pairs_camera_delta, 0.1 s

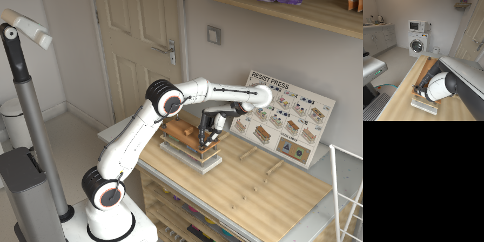R 93 80 1722, -35 91 24, -69 -42 58, 0, tips 22 54 177, 24 77 178, 9 64 92, -14 60 82, -31 58 74. Base. Camera 1185, -5 -83 -56

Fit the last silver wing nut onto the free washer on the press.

position x=+0 y=+1 z=+0 thumb thumb_x=+0 thumb_y=-3 thumb_z=+0 index index_x=-1 index_y=+3 index_z=+0 middle middle_x=+0 middle_y=+0 middle_z=+0 ring ring_x=+0 ring_y=+0 ring_z=+0 little little_x=+1 little_y=+0 little_z=+0 | base forward=+0 left=+0 turn_left=+0.0
